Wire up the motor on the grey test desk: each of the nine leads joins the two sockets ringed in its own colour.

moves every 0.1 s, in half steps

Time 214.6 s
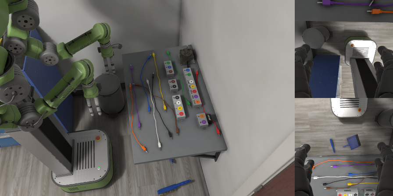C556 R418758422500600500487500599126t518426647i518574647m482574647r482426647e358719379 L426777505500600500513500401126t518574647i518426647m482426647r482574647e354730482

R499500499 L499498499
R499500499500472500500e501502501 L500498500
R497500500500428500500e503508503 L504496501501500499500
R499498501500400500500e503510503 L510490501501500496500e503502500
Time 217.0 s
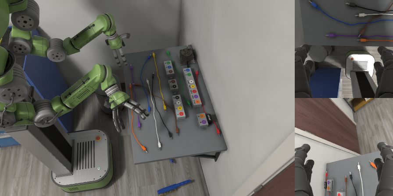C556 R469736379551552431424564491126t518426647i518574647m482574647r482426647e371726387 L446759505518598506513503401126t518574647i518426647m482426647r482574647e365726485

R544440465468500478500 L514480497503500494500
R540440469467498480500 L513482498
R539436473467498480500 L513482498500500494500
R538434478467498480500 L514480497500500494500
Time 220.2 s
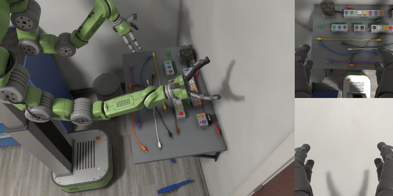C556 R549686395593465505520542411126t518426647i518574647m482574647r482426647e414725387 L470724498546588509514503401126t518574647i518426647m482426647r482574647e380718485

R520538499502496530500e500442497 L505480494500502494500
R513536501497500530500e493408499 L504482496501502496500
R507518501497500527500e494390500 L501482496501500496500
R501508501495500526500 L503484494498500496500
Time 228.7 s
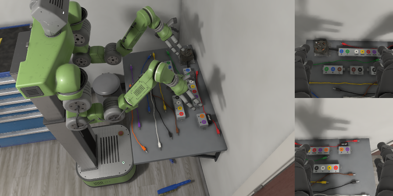C556 R539736414564577509514500401126t518426647i518574647m482574647r482426647e444742399 L527736501563577509514500401126t518574647i518426647m482426647r482574647e435746493

hold
hold
hold
hold
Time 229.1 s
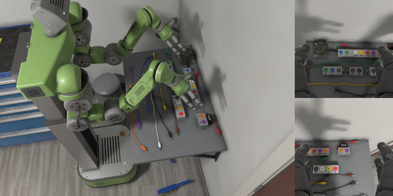C556 R538735414564576509514500401126t518426647i518574647m482574647r482426647e445742399 L526735500564576509514500401126t518574647i518426647m482426647r482574647e437746493

hold
hold
hold
hold
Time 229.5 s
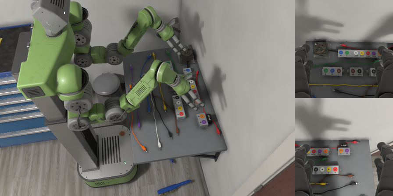C556 R540736414564577509514500401126t518426647i518574647m482574647r482426647e446742399 L528736501563577509514500401126t518574647i518426647m482426647r482574647e437746493

hold
hold
R503506497497492503500
R513516495493484504500e523508496 Le503498500
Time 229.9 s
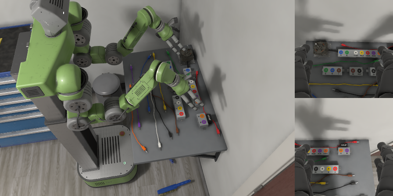C556 R539736414563577510516499401126t518426647i518574647m482574647r482426647e446742399 L527735501564577509514500401126t518574647i518426647m482426647r482574647e437746493

R520526491490476507500e525504494
R522532488488470510500
R522532488486466509500
R519534488486466509500
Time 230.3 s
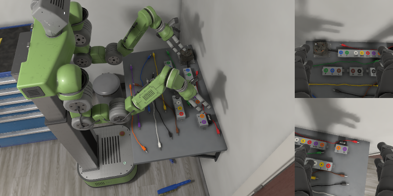C556 R544743412555582515537492407126t518426647i518574647m482574647r482426647e452742397 L527736501563577509514500401126t518574647i518426647m482426647r482574647e437746493

R519534488486466509500
R521534489485466510500
R522536491486468512500
R521536489488468510500
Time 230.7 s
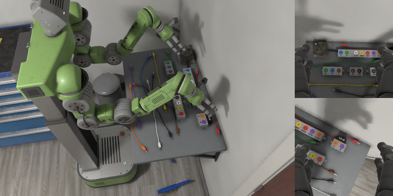C556 R549751410543588519560487421126t518426647i518574647m482574647r482426647e459740395 L527735501564577509514500401126t518574647i518426647m482426647r482574647e437746493

R519536488486466509500
R518536490486466509500
R517536491486466509500
R517536491486468509500
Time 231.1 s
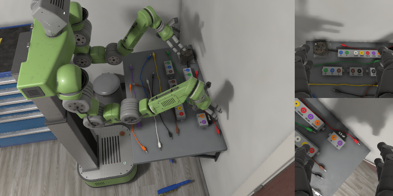C556 R553759407531593519579486441126t518426647i518574647m482574647r482426647e466738394 L527735501564577509514500401126t518574647i518426647m482426647r482574647e437746493

R515538490485468510500
R514538491485466510500
R514540494486466509500
R513540493486466509500
